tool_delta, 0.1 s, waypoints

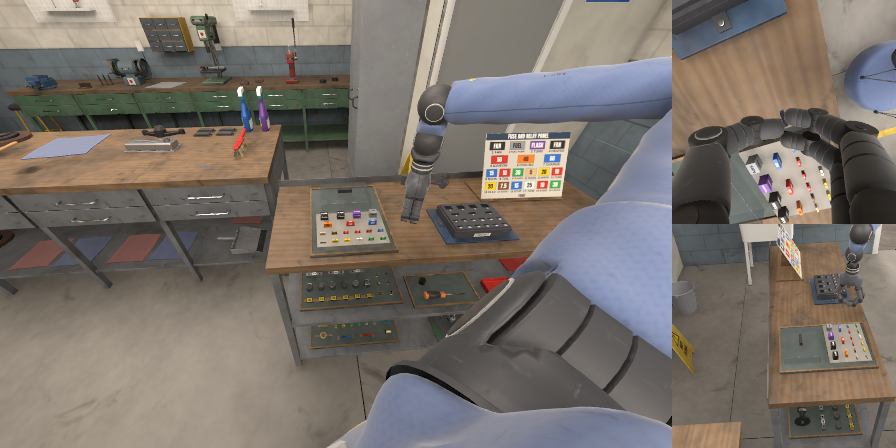R 247 514 641, 0 100 1, -32 1 -95, 0, tips 0 -11 159, 15 9 160, -15 6 159. Base. Head -37 40. Camera 612, 0 65 76, 100 0 0

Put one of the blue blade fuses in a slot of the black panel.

R579453500t500501499i500497499m500500500 B500501500 E505501
